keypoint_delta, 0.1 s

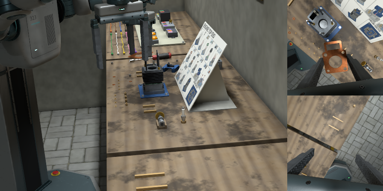R -81 386 1290, 0 100 1, -91 0 -40, 128. L -41 514 1818, 0 100 -1, 83 -1 -56, 71. Base. Camera 734, -2 36 93, 100 6 0

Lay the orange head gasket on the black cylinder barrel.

R500500500 L523493570506500532490499473 B500500500
